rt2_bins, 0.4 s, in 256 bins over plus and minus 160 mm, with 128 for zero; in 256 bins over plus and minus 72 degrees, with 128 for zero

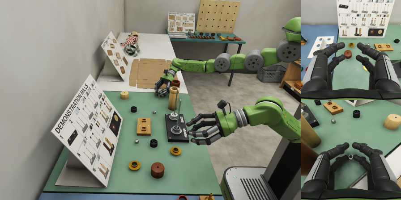R 731 -321 831, 49 69 -53, 82 -58 0, 6, tips 18 -11 147, 18 11 147, -18 13 147, -18 -14 147. L 661 274 1015, 89 -7 -44, -8 -100 0, 28, tips 18 22 147, 18 -22 146, -18 -22 147, -18 22 146. Base. Camera 845 821 1480, -4 -85 -52, -100 2 5

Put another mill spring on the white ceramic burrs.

0 135 131 144 128 128 125 255 128 131 127 128 126 128 128 123 126 128 133 127 128 128 128 128 128 128 199 128 128 128 128 128 128 128 128 128 128 128 128 128 128 128
